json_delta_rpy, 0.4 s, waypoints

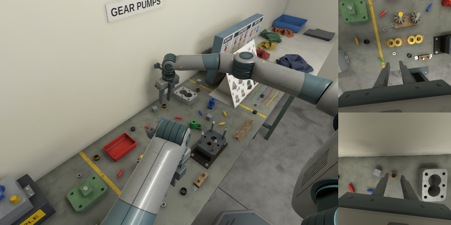R 831 -128 55, 12 -2 -99, -17 -98 0, 44. L 440 298 172, 0 0 -100, 0 -100 0, 34. Base. Camera 271 525 777, 45 -56 -69, -76 -65 4

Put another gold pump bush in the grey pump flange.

{"right": {"position": {"x": 2.7, "y": 1.9, "z": -33.9}}, "left": {"position": {"x": -0.4, "y": 0.0, "z": -0.4}}}
